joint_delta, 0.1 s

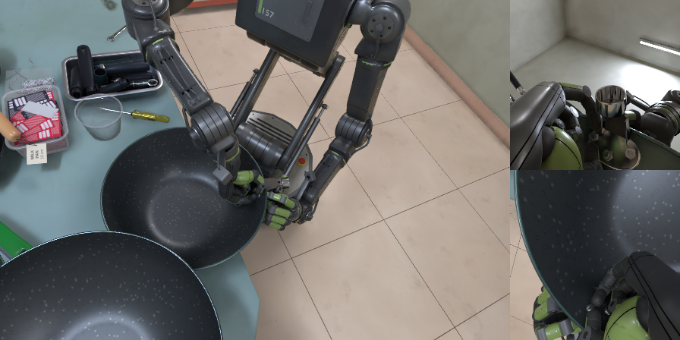R joints 84 2 -94 67 101 -63 113, 475 169 81, -41 76 -50, 44 -31 -84, 0, tips 17 34 106, 19 55 108, 6 44 67, -10 42 59, -21 41 54. L joints 6 14 -13 69 2 68 86, 479 169 84, 40 -81 43, -46 -59 -67, 2, tips 11 -34 105, 25 -59 108, 6 -44 74, -9 -41 66, -21 -40 60. Torso joints 275. Camera 849 244 750, -53 -15 -83, -48 86 16

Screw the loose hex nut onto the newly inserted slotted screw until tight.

R499499500498501500499499t500502498i500499500m500500500r500500500l500500500 L500500500499500500500503t508502500i492497500m500500499r500500499l500500500
